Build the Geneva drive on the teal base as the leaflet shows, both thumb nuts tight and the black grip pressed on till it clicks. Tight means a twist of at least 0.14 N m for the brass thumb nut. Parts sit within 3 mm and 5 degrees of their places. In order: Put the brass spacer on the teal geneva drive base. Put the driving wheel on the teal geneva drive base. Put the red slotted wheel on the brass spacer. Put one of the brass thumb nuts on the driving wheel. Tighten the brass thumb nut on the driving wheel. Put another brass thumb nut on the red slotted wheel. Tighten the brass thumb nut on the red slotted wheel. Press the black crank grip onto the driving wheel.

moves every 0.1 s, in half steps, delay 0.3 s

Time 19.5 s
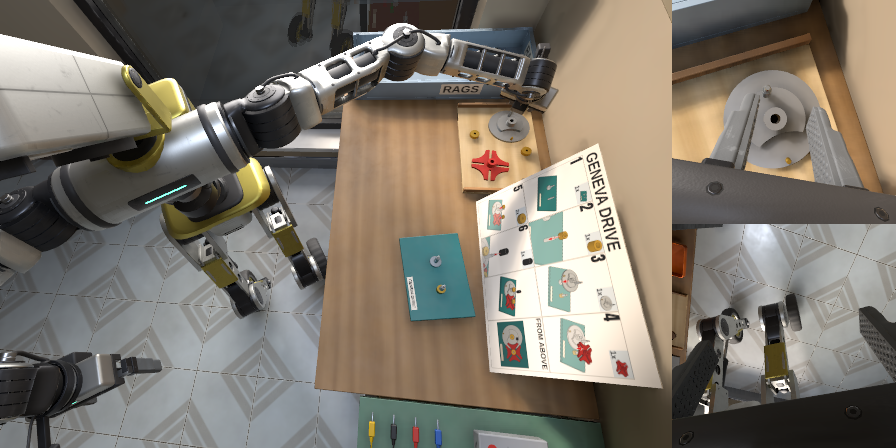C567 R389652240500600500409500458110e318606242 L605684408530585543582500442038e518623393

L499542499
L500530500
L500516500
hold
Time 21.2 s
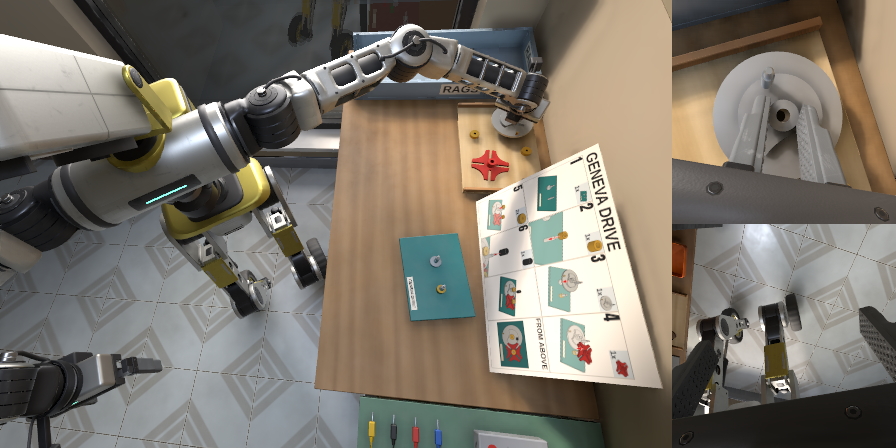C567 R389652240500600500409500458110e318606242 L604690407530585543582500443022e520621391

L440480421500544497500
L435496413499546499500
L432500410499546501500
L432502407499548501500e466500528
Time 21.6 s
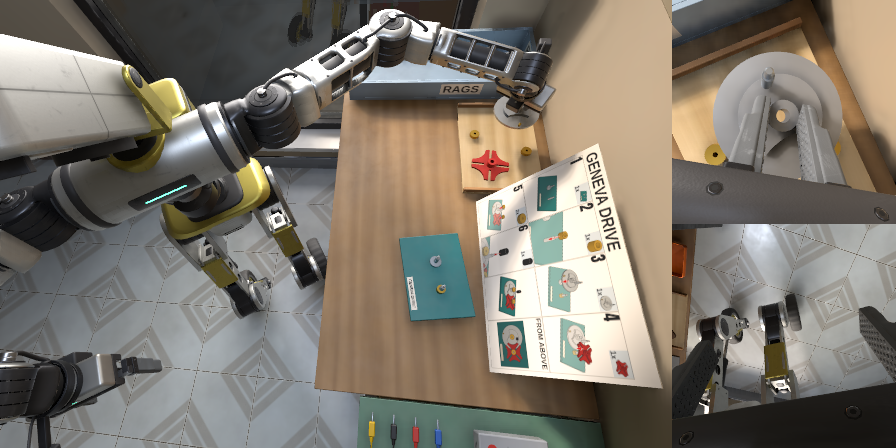C567 R389652240500600500409500458110e318606242 L598675400536585539572501431022e511621403

L432502407499548501500e466508525
L431502408499548501500
L431502406499548501500
L431504406500548503500
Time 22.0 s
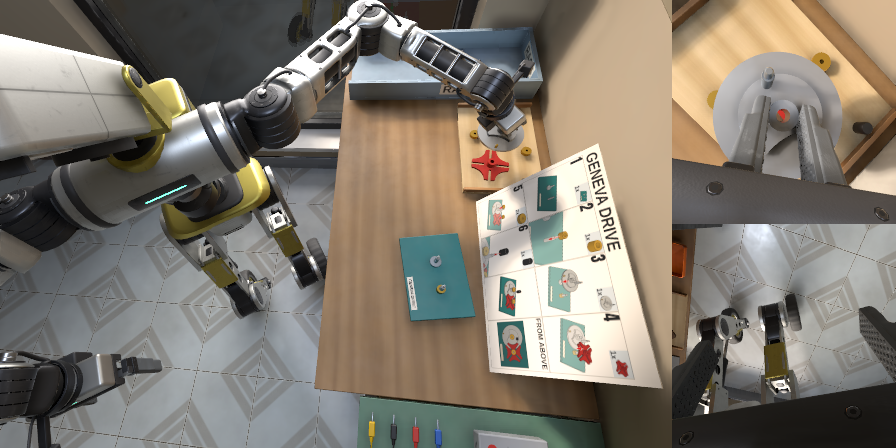C567 R389652240500600500409500458110e318607242 L584674381548584524545500411022e501621412

L434502403500548503500e496500504
L437502400499550501500e504506496
L438502399499550501500
L442500397499548501500
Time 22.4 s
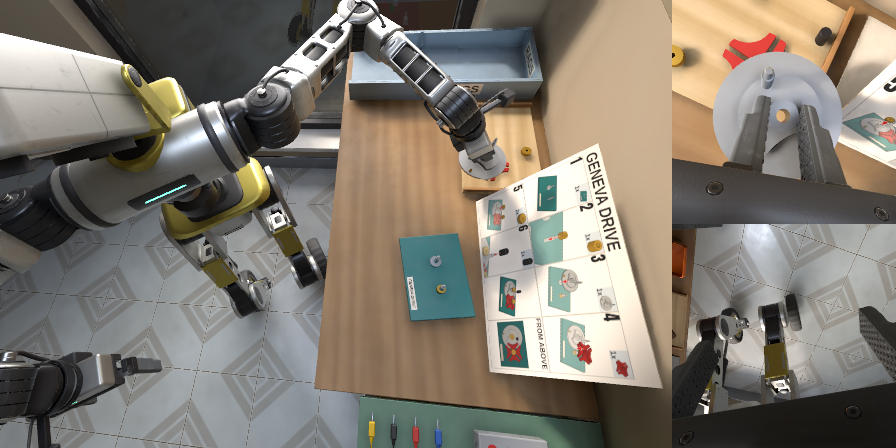C567 R389652240500600500409500458110e318606242 L570674362553585507511501401022e496621415

L447500396499548501500
L449500396500548500500
L454500395500548500500e547500460
L456502395500546500500e550506454
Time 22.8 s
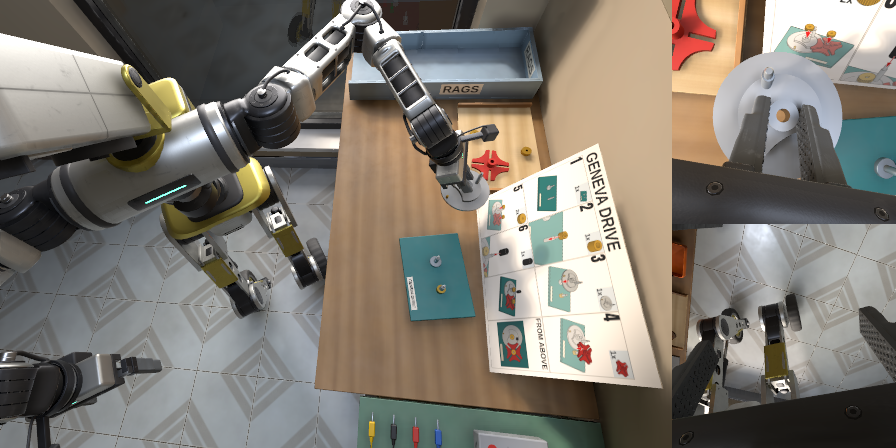C567 R389652240500600500409500458110e318606242 L557674341551585487475500403022e499620413

L458506396497546500500
L465514415497538500500
L478528446500524500500
L489530474500512500500
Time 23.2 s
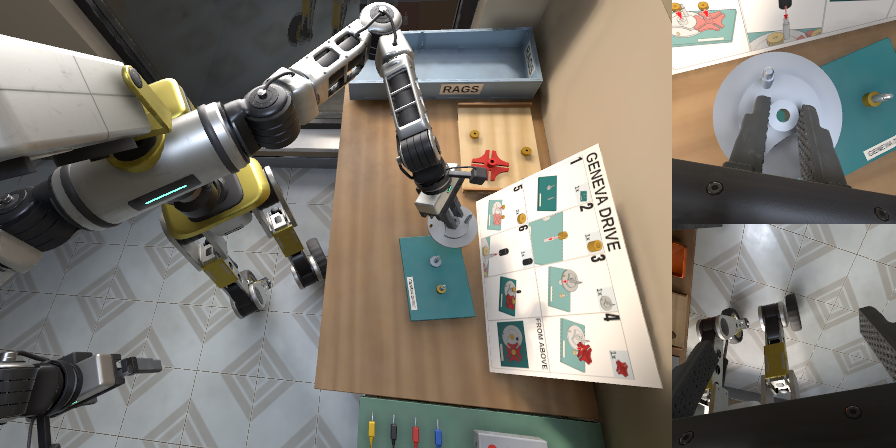C567 R389652240500600500409500458110e318607242 L547675318543585470443500418022e509620404

L496516493
hold
hold
L500498500
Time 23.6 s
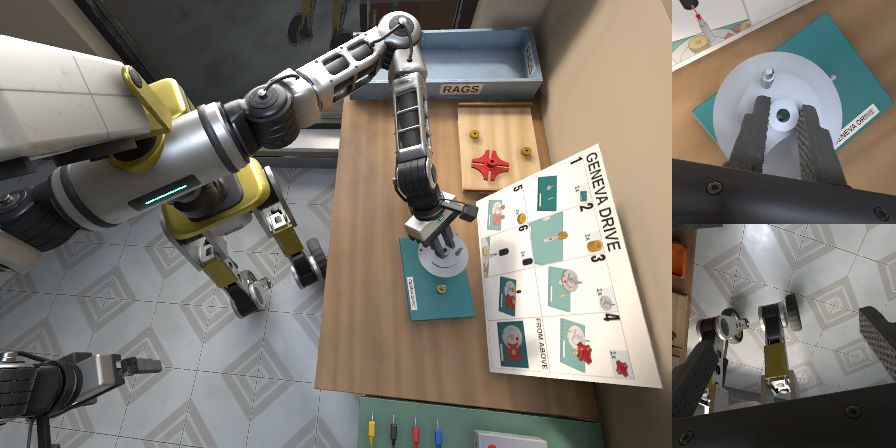C567 R389652240500600500409500458110e318606242 L541680305536585462428500431022e516619396

hold
L496504501500506500500
L493510501500512500500
L494516503500510500500
L497522503
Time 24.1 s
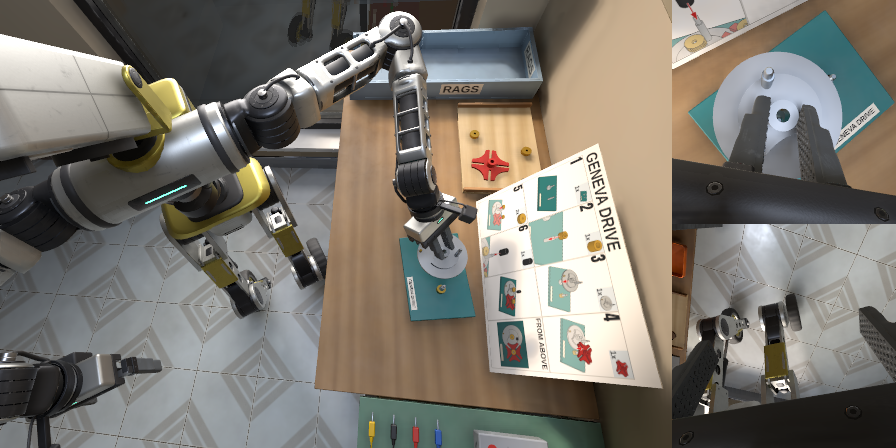C567 R389652240500600500409500458110e318606242 L541681304536585461427500432022e516619396

L499524501
L500524500
L500528500
L500530500
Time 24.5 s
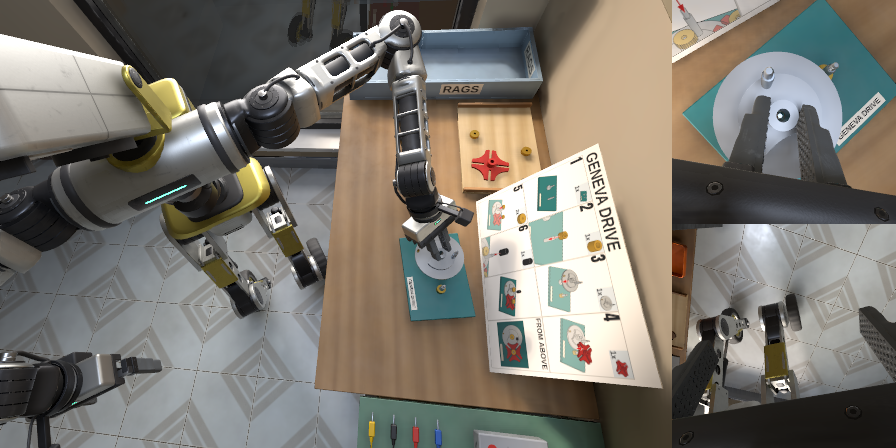C567 R389652240500600500409500458110e318606242 L540685305534585459423500436022e516619397

L499530501
L499524501
L499514501
L500504500
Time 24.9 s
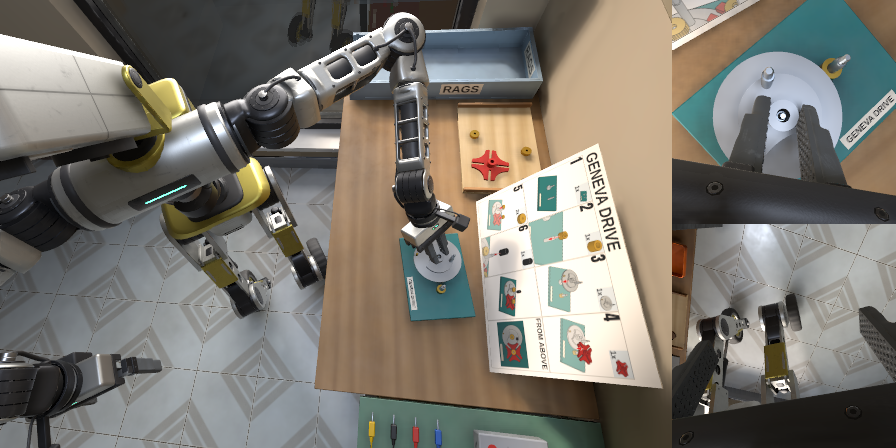C567 R389652240500600500409500458110e318606242 L540691305534585459423500436022e517619395

hold
hold
L500498500500506500500
L500498500500510500500
L500498500499508499500
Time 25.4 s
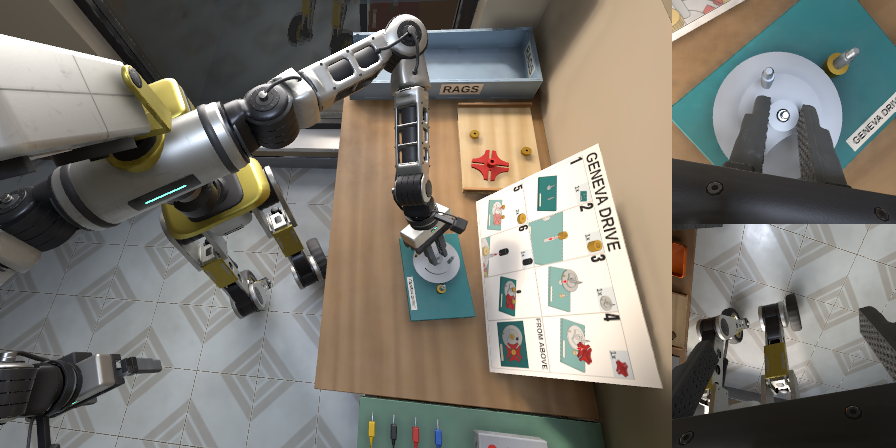C567 R389652240500600500409500458110e318606242 L540694305534585459423500436022e518619393

hold
hold
L500500500500500500513
hold
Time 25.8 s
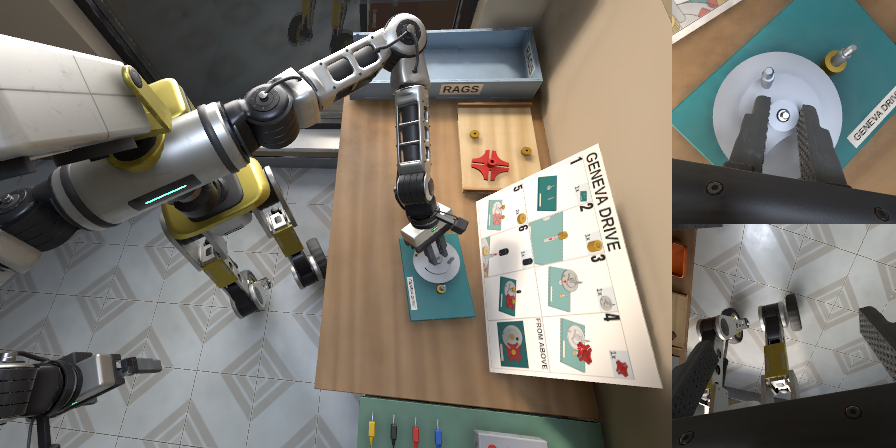C567 R389652240500600500409500458110e318606242 L540694305532585458420500439022e518619394

hold
hold
L500496500
L500472500
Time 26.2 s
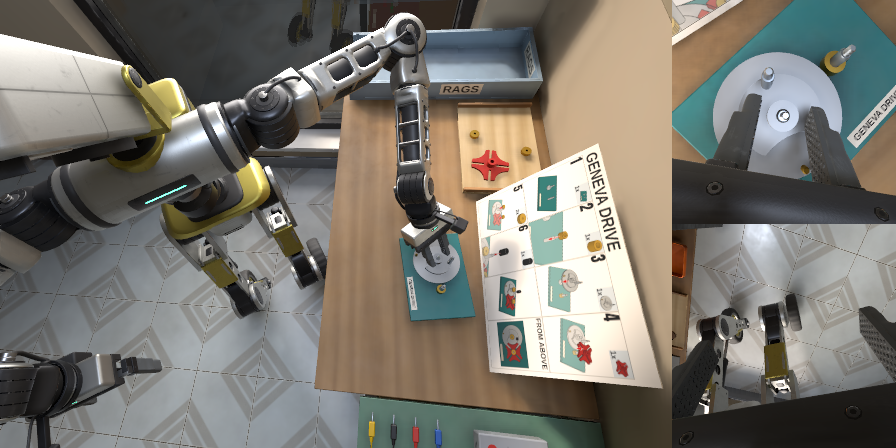C567 R389652240500600500409500458110e318606242 L540694305532585457420500440035e518618394

L501446504501500501500
L517438529507500504500e474500536
L536446554510500507500e465506542
L550470577514500512500
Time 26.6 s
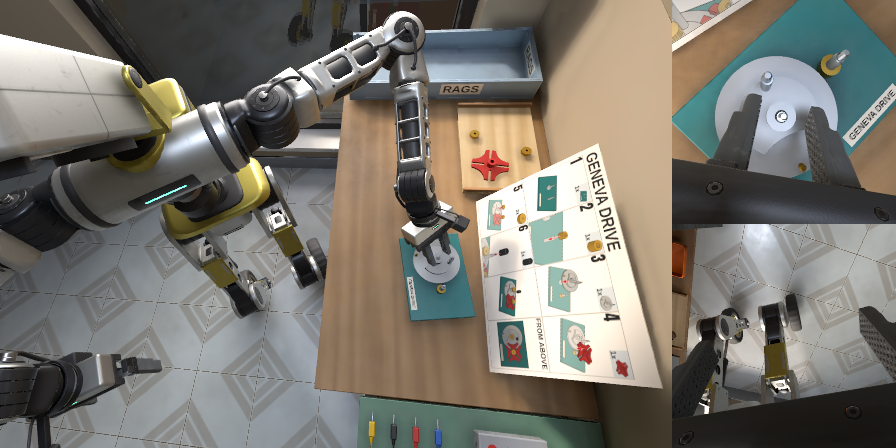C567 R389652240500600500409500458110e318606242 L540690305532585457420500440035e517618395

L558492591517500514500
L561502594518500513500
L561502594518500513500
L561502594518500513500e493500507
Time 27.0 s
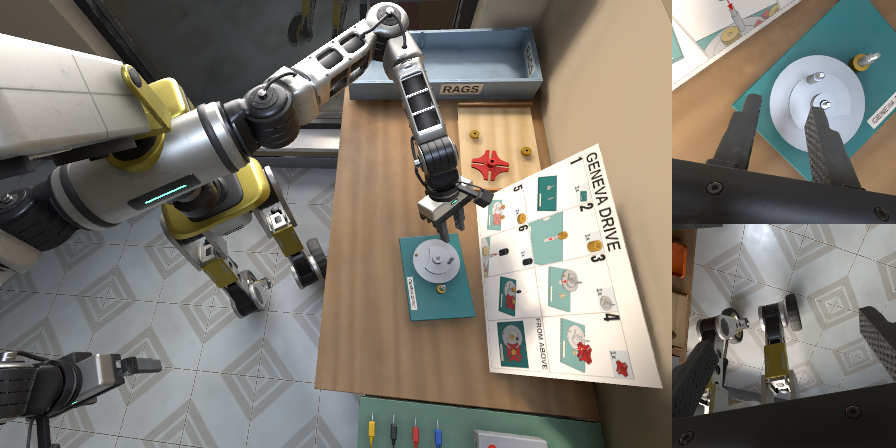C567 R389652240500600500409500458110e318606242 L548681318526590465420499440035e511619403

L562502596518500513500e500504500
L562502596518500513500e509498494
L561502594518500513500e513496487
L559502596520500512500e519498482
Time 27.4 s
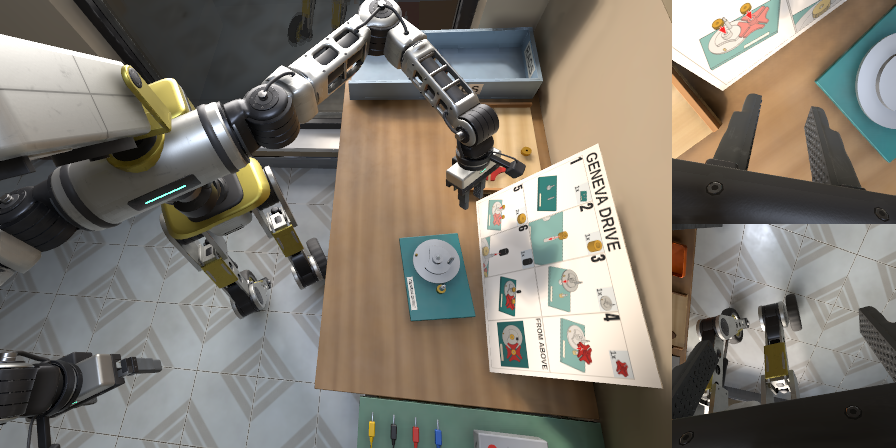C567 R389652240500600500409500458110e318606242 L562681338517596477420499439035e507617406

L561502594520500512500e524500474
L559512593517500512500
L554524584515500510500
L536538557513500507500
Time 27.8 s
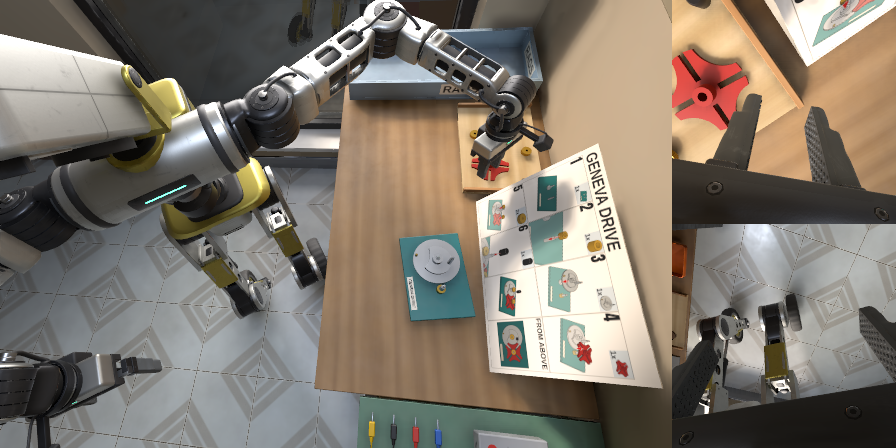C567 R389652240500600500409500458110e318606242 L575682359507599490420499439035e510617404

L518542527
L507530510
hold
hold
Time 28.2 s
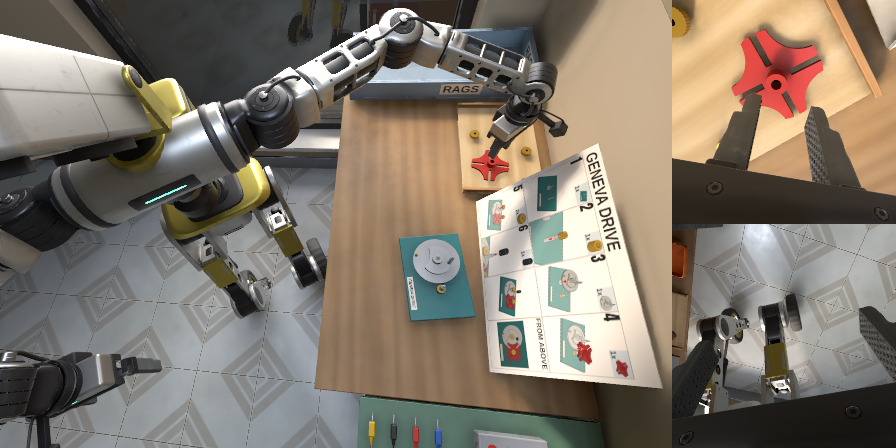C567 R389652240500600500409500458110e318606242 L584687374499600499420499439035e517617396

hold
L501518499503500500500
L503538500
L504546499
L503544500
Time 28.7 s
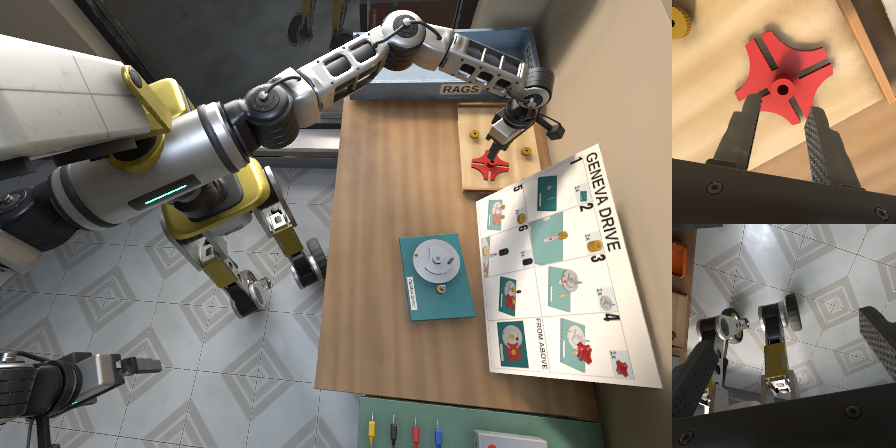C567 R389652240500600500409500458110e318606242 L585690375500600500420500439035e517617394

L500538500
L500528500
L500514500
L500504500
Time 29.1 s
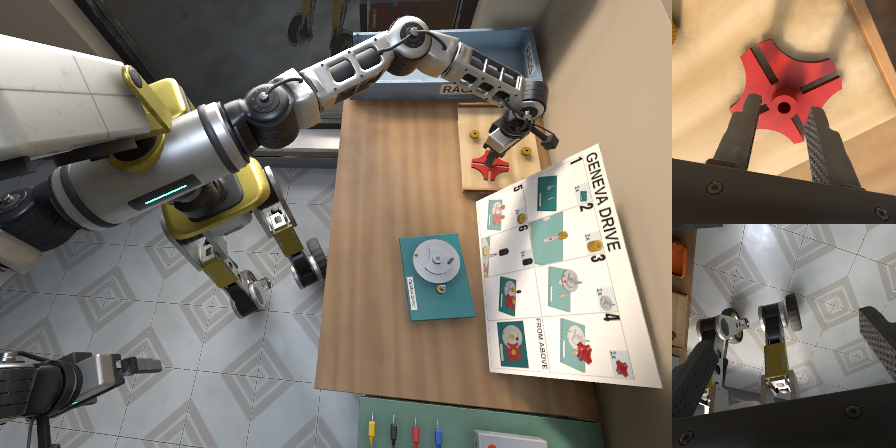C567 R389652240500600500409500458110e318606242 L585699374500600501420500439035e520618391

hold
hold
L500500500500500500465
hold
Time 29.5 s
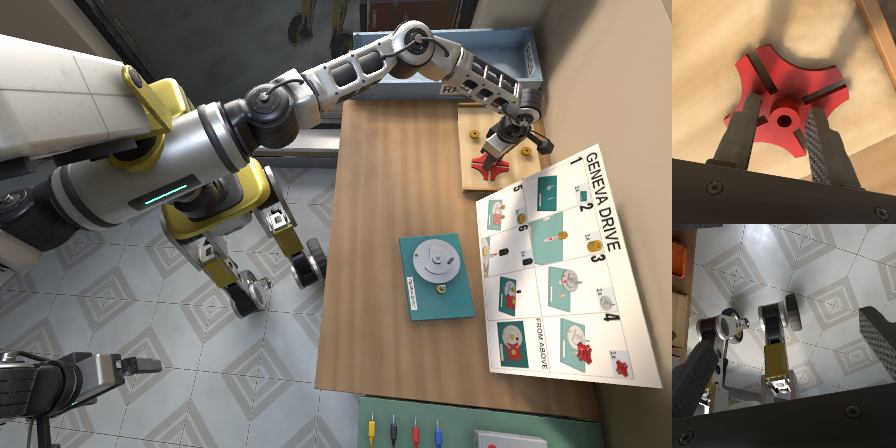C567 R389652240500600500409500458110e318606242 L585703374500600501420500439035e521619389

hold
hold
L500486500
L500458500
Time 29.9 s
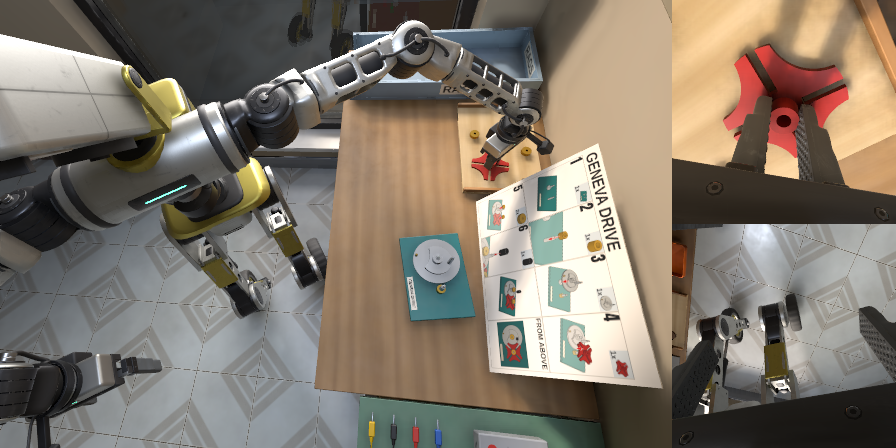C567 R389652240500600500409500458110e318606242 L585703374500600501420500439020e521619389

L499428499
L497406497e478496529
L485410481500504500500e480500531
L463434453500510500500
L445464428500514500500
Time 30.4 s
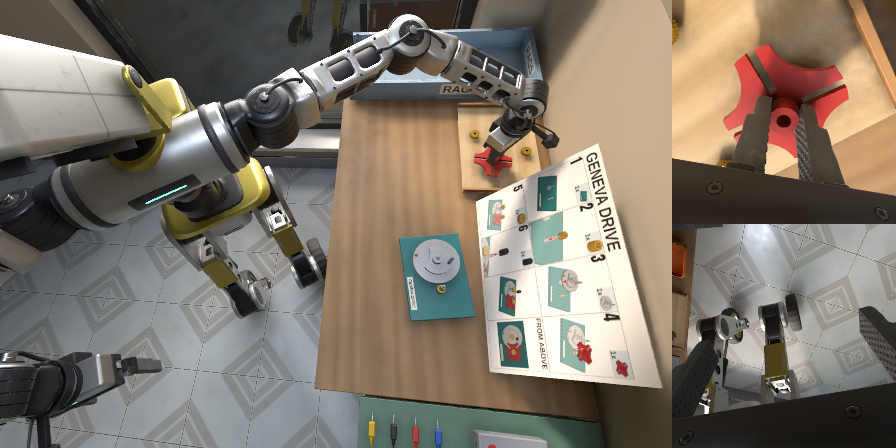C567 R389652240500600500409500458110e318606242 L585694374500600501420500439020e519617392

L433486417501516501500
L432498413500516503500
L432502413499516501500
L434500408499516501500e509504492
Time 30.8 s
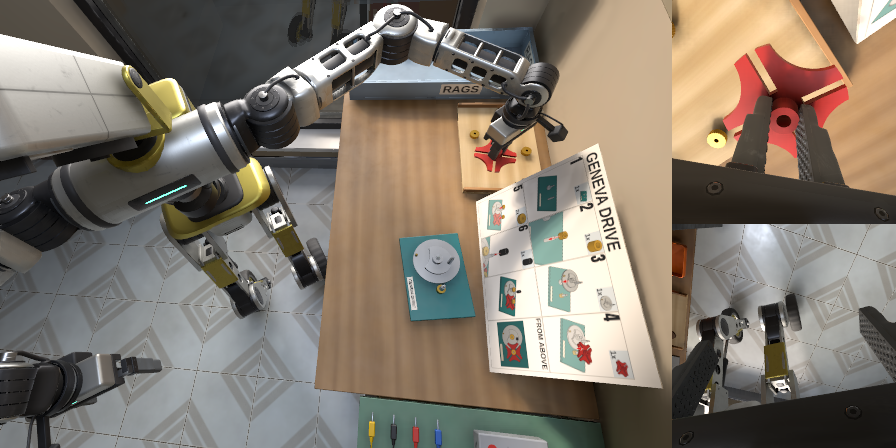C567 R389652240500600500409500458110e318606242 L578680365501600501417501445020e514617399

L436500406499518501500e516506482
L441500404499518501500e523506469
L446502404500516500500
L452500402500516500500
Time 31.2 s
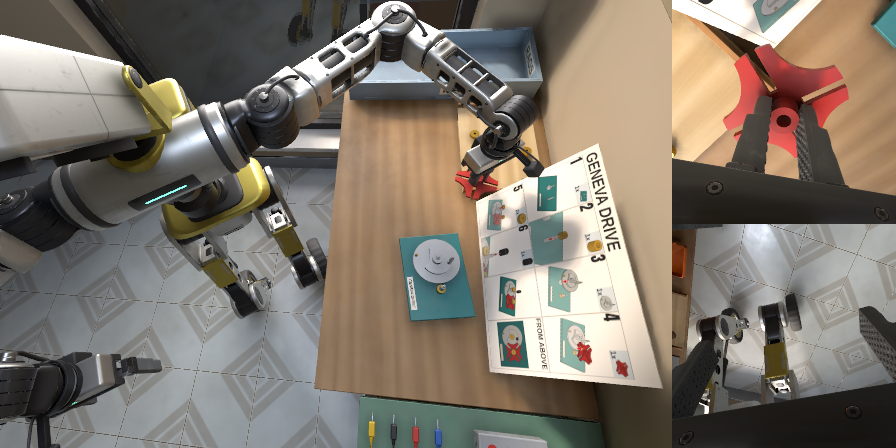C567 R389652240500600500409500458110e318607242 L563679347501600501411501455020e514616399

L456500397499518501500
L462500395499516501500
L468500395500516500500
L472500393500516500500
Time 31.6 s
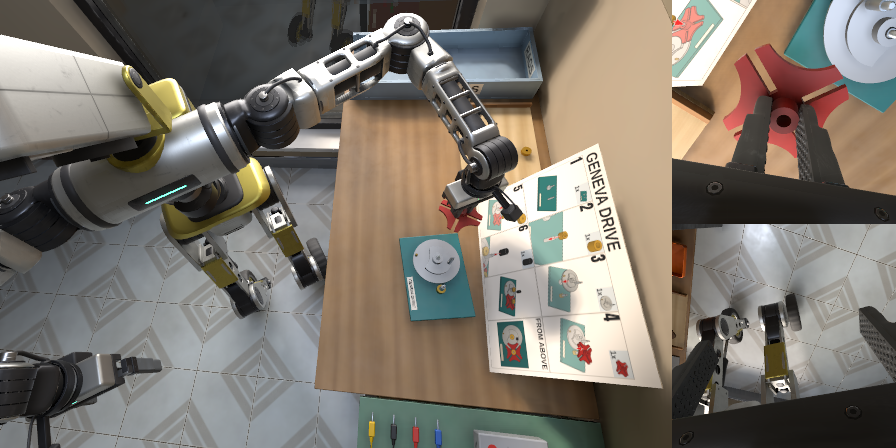C567 R389652240500600500409500458110e318607242 L552679326501600501406501467020e520617390

L473500395500516500500
L477508411500514500500
L484520438499510499500e511498445
L492520466497506500500
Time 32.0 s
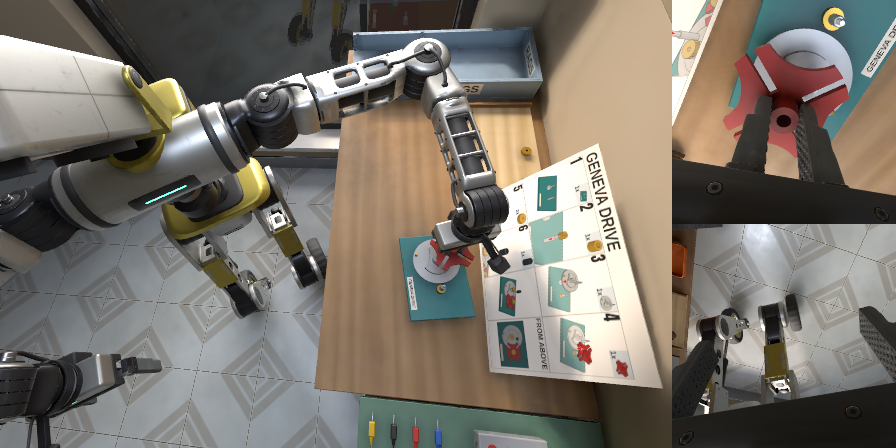C567 R389652240500600500409500458110e318607242 L544679303500600501402501479020e528618372

L497508486
hold
hold
L500512500
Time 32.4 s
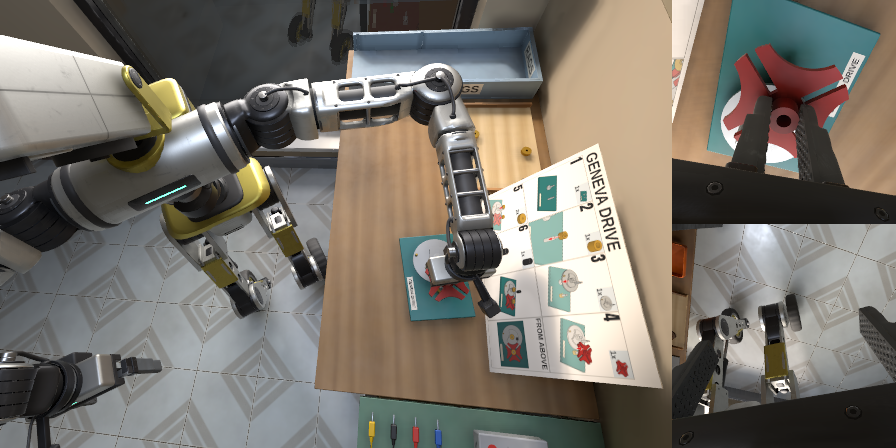C567 R389652240500600500409500458110e318606242 L541682288501600501401501486020e530618359

L500524500
L500528500
L500526500
L500526500
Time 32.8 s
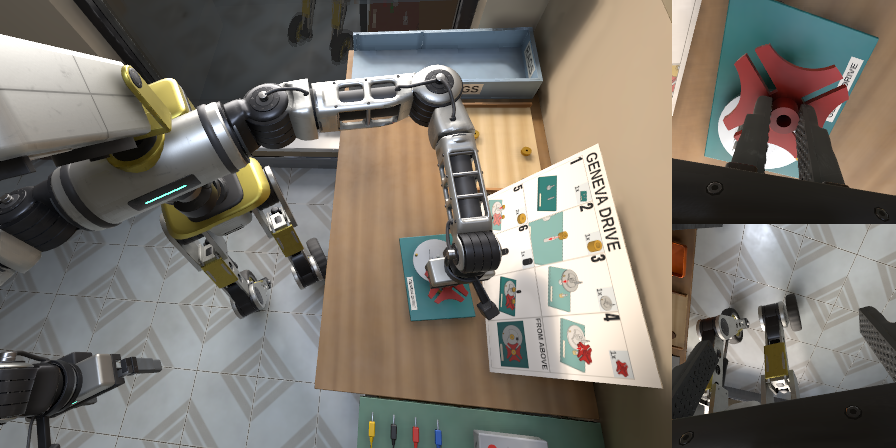C567 R389652240500600500409500458110e318606242 L540684288500600500401500487020e530619359

L501526501
L501526501
L500526500
L500528500
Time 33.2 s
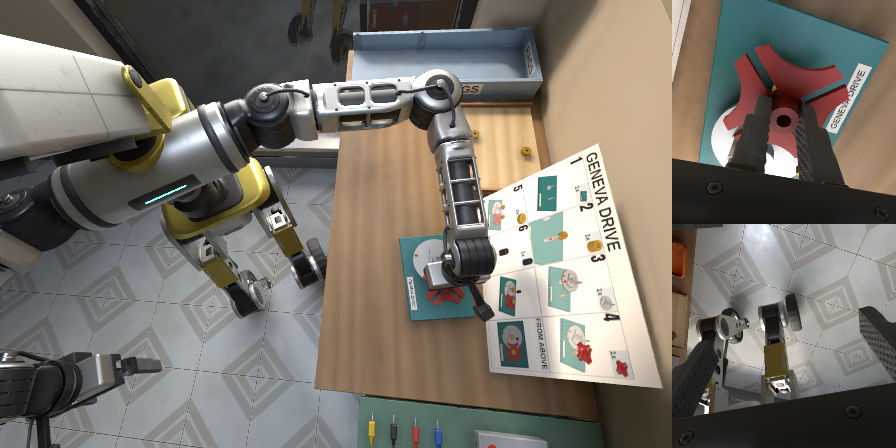C567 R389652240500600500409500458110e318606242 L540690288500600500401500487020e530620358

L499524501
L499514501
hold
hold
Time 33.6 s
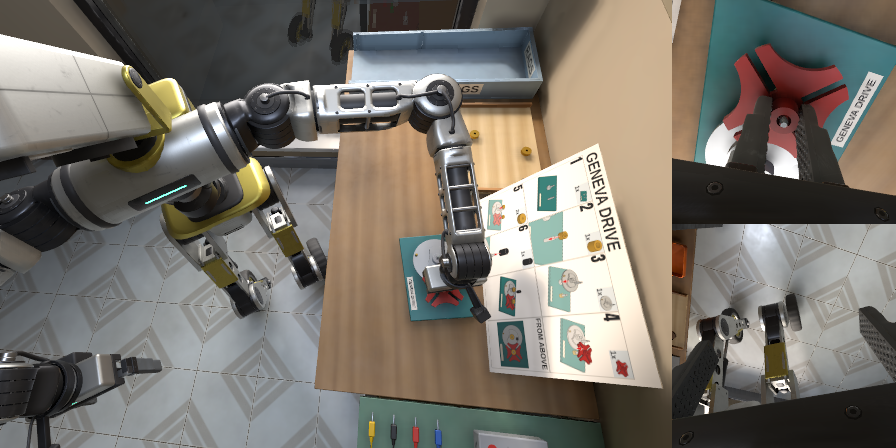C567 R389652240500600500409500458110e318606242 L541696288500600500401500487020e530622357

L499500501501500501520
hold
hold
hold
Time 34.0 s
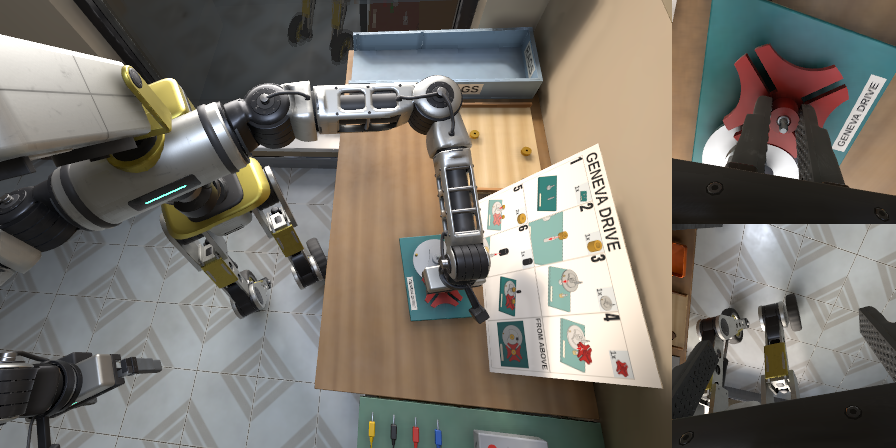C567 R389652240500600500409500458110e318606242 L541697288500600500401500487023e530622357

L501496499
L501474499
L503448503
L505430520
L512430541
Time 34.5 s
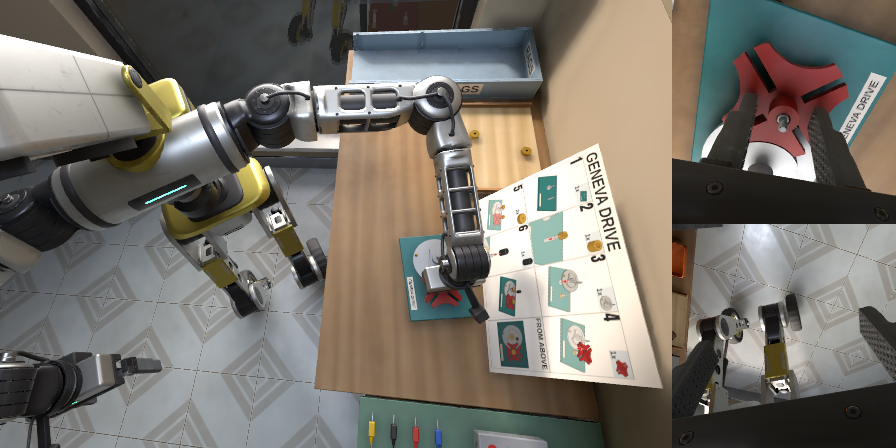C567 R389652240500600500409500458110e318606242 L540697288500600501401500487040e530622356

L523454570
L530484591
L534498598
L532500600
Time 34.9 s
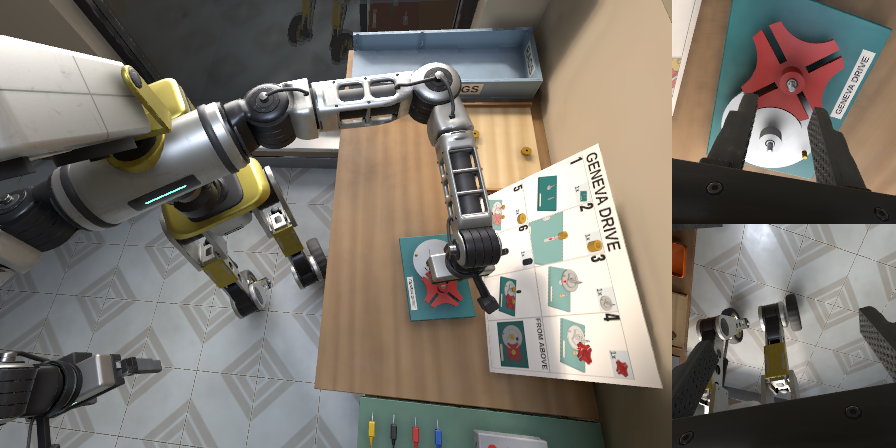C567 R389652240500600500409500458110e318606242 L542684292500600500401500486040e530619363

L532500600
L532500600
L532500600
L532500600e464498560
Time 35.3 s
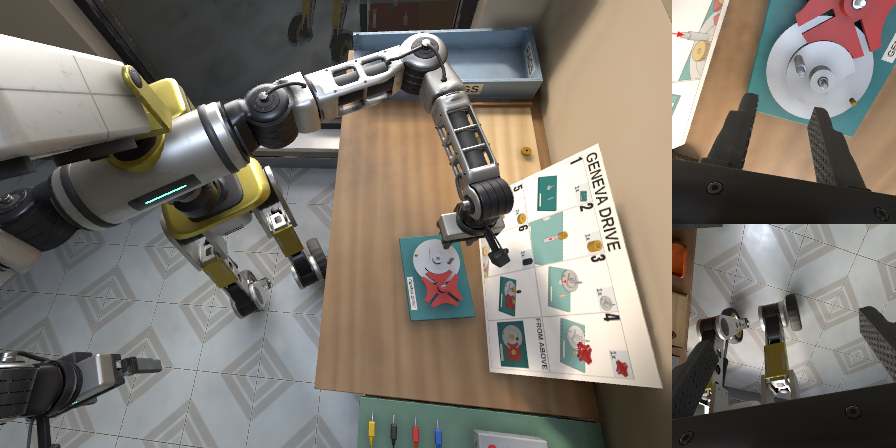C567 R389652240500600500409500458110e318606242 L549682313500600500401500487040e525618380

L534500601e465502553
L534500601e464502549
L532500600
L532502600
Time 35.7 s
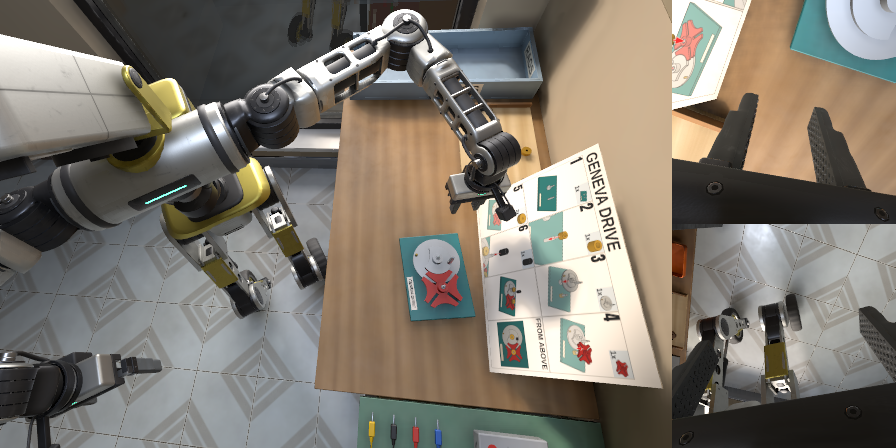C567 R389652240500600500409500458110e318607242 L556681334500600500401500487040e518616394

L532500600
L532500600
L532500600
L532500600e486504514
